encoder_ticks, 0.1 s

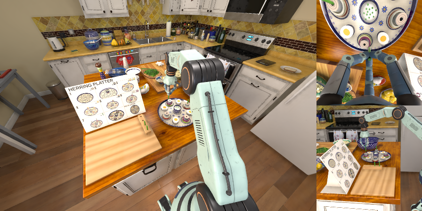R joints 19 36 64 3 73 -94, 568 -196 134, -1 0 -100, 28 96 0, 2, tips 0 -8 146, 8 4 147, -9 5 146. Torso joints 276. Base. Camera 45 171 616, 64 -33 -70, -47 -89 0
2266,2461,2772,2078,2882,984,2,0,-8,146,8,4,147,-9,5,146,276,0,0,2048

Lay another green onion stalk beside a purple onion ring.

2277,2484,2755,2077,2872,972,0,0,0,143,-2,-1,141,0,0,141,276,0,0,2048
